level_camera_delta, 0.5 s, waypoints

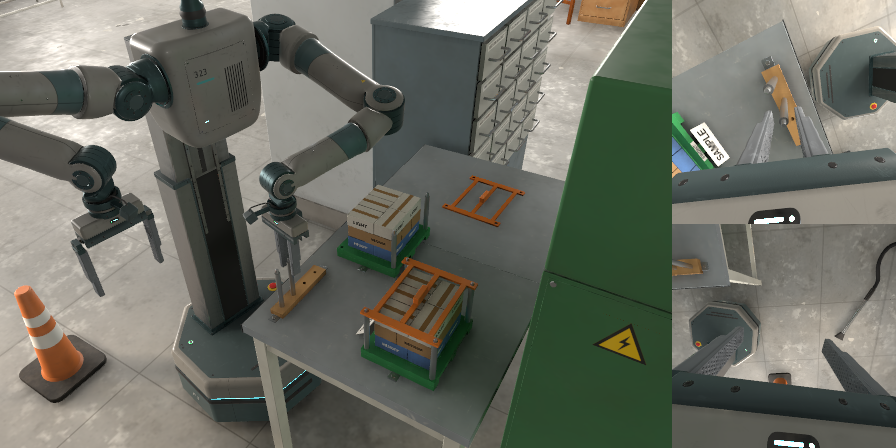R -475 787 883, 0 100 0, -71 0 -71, 128. L -160 952 1074, 1 100 0, -66 0 75, 35. Base. Camera 1070, -3 61 79, 100 4 0

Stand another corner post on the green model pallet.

R500500500500500500500 L500500500499500500466 B500500500
